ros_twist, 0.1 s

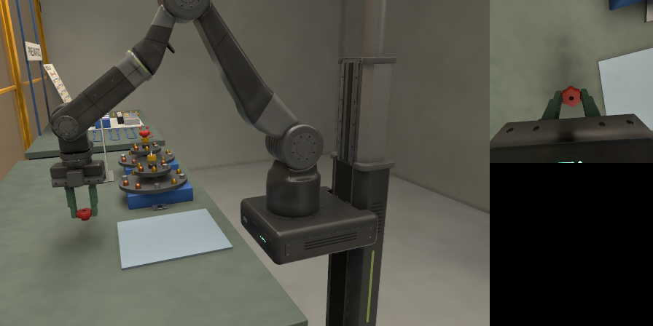R 584 -78 64, 0 0 -100, -99 16 0, 35. Base. Camera 503 847 417, -33 -90 -27, -94 34 -2

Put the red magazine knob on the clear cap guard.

twist: {linear: {x: -0.137, y: -0.150, z: 0.107}, angular: {x: 0.01, y: -0.01, z: 0.57}}
gripper: {position: 0.023}
cmd_vel: {linear: {x: 0.000, y: 0.000}, angular: {z: 0.00}}
